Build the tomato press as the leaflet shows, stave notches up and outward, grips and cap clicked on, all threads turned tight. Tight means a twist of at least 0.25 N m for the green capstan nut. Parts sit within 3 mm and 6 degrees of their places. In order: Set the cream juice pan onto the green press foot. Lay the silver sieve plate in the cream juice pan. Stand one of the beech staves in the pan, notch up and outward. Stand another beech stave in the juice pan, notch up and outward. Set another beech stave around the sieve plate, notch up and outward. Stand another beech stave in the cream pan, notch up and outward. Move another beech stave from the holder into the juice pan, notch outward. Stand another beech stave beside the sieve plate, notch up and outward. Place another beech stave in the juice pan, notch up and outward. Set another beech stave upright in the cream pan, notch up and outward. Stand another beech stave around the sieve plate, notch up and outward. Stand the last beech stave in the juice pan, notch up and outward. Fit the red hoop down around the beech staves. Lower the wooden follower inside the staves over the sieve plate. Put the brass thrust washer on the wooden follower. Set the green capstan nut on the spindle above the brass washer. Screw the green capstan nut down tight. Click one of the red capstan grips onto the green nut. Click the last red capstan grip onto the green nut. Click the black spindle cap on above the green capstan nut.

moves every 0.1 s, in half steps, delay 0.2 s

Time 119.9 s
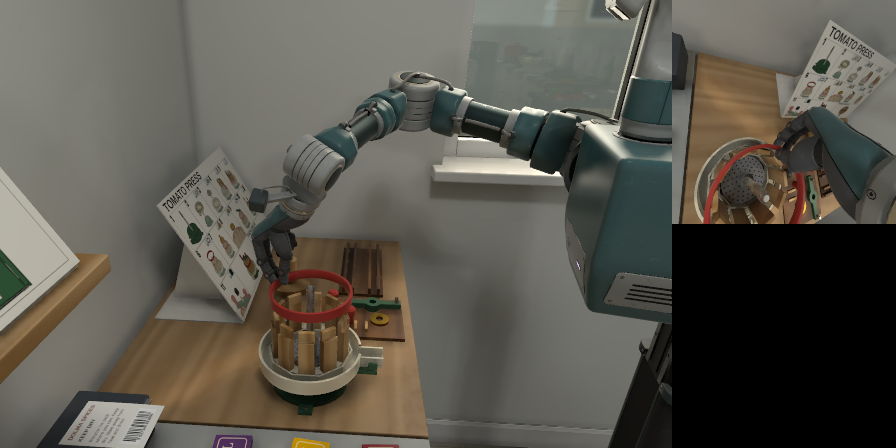C524 R477604424514598488425519563000t514541624i524553625m506554625r490543556l480538554e539538480

R506518498505506504500
R504514499505504504500
R502514499
R501512497503500505500
R502512496504500507500
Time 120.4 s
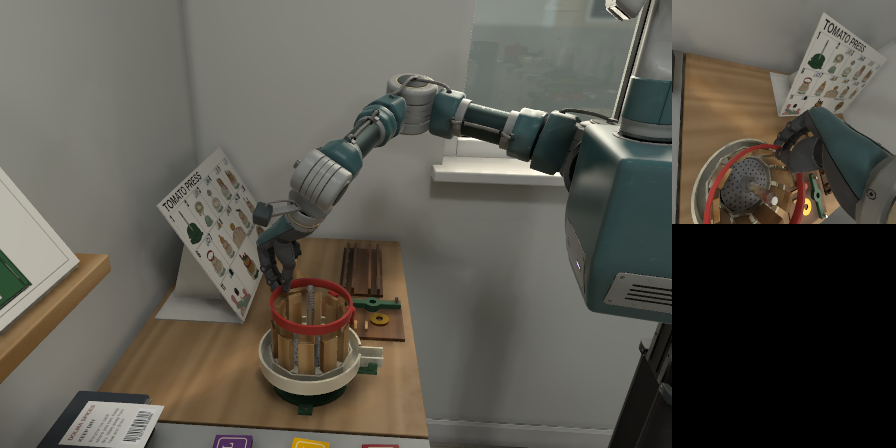C524 R478608425508599492428512569000t514541624i524553625m506554625r490543556l480538554e538540479

hold
R502500499501500502500
R500498500
hold
Rt505532483i496485493m499485492l499500500
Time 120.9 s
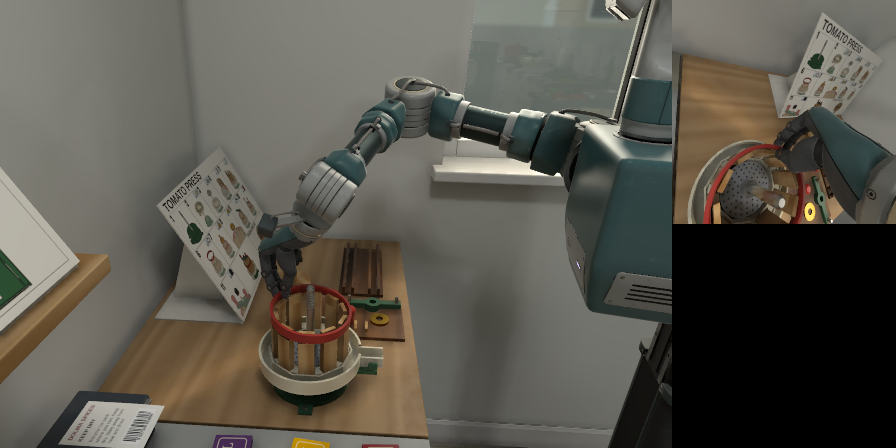C524 R478610425505600494428508569000t514541624i524553625m506554624r490543556l480538554e538541479

R502500496t501512496i499495498m500495498l499500500
R502500496502500499500t500499500i501500500m498500500l501500500
Ri501502500m497501500l501500500
R502498499t501499500i501502500m499502500
R502496499t501499500i500503500m500502500
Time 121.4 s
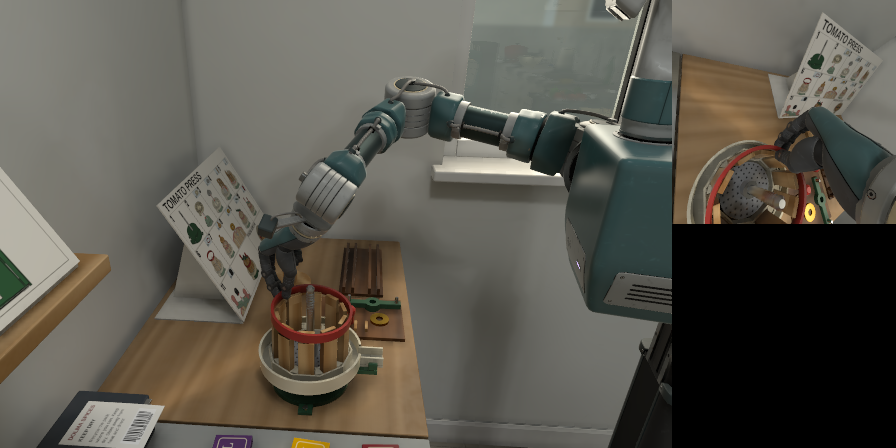C524 R478611425505600495428507569002t514538624i523554625m506555625r490544556l479538554e537541478

Rt501493500i501507500m500507500r500498504l500500502
R501496497i500507500r500499504l500500503
R501496497t500495500r500498506
R501490497t500497500r500499504
R503484498i500501500r500500503l500501501
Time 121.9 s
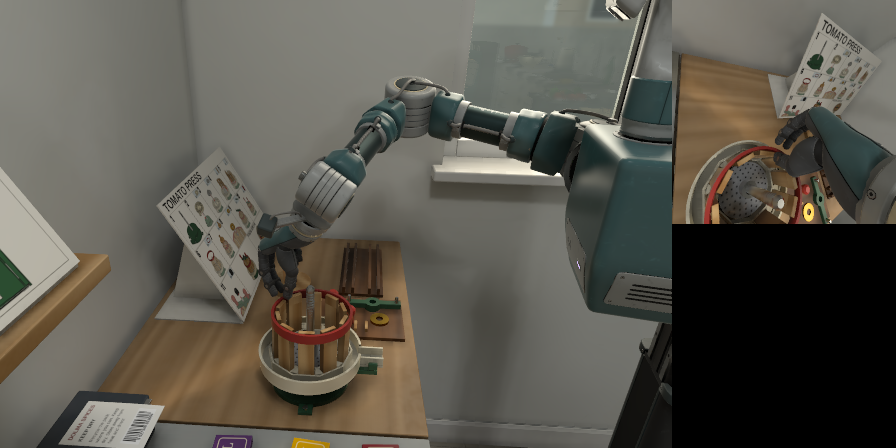C524 R478610425505600495428508569014t515533624i524561625m506562625r490542559l479538557e537541478

R503476498r500500502
R501474497r500500502l500501501
R501482497r500500502l500500501e502486499
Rr500500502l500500501
Rr500499501
